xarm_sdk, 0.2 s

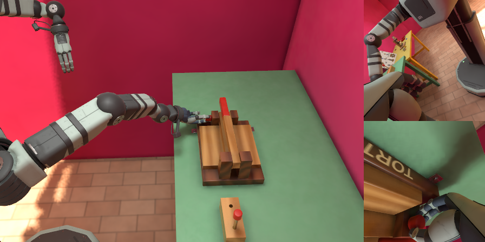R 752 -240 72, 77 -64 3, 39 44 -81, 18, tips 13 23 105, 21 55 106, 5 53 106, -8 36 47. L 462 262 217, -6 3 -100, 37 93 0, 73, tips 12 4 105, 18 -82 106, 3 -82 106, -11 -83 102. Base. Camera 80 -795 892, 50 52 -70, 71 -70 -1
right.set_servo_cartesian([751.6, -240.3, 71.7, -88.2, 36.0, -128.6])
right.set_gripper_position(194)
right.move_thumb(12.7, 22.9, 104.9)
right.move_index(21.0, 54.8, 106.4)
right.move_middle(5.1, 53.0, 105.8)
right.move_ring(-8.4, 35.8, 47.1)
left.set_servo_cartesian([461.7, 262.3, 216.8, 179.9, -3.9, 158.4])
left.set_gripper_position(770)
left.move_thumb(12.1, 3.7, 104.7)
left.move_index(17.8, -81.9, 105.5)
left.move_middle(3.4, -82.0, 105.6)
left.move_ring(-10.7, -82.7, 102.3)
base.move(0.0, 0.0, 0.0)

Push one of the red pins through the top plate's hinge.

right.set_servo_cartesian([752.3, -241.3, 71.6, -88.2, 36.1, -128.6])
right.set_gripper_position(210)
right.move_thumb(12.7, 21.9, 104.9)
right.move_index(21.0, 55.3, 105.6)
right.move_middle(5.1, 54.0, 105.1)
right.move_ring(-8.3, 35.4, 47.4)
left.set_servo_cartesian([462.0, 262.1, 216.8, 179.8, -3.9, 158.4])
left.set_gripper_position(772)
left.move_index(17.9, -81.8, 105.8)
left.move_middle(3.4, -81.8, 105.6)
left.move_ring(-10.8, -82.5, 102.4)
base.move(0.2, 0.0, 0.0)
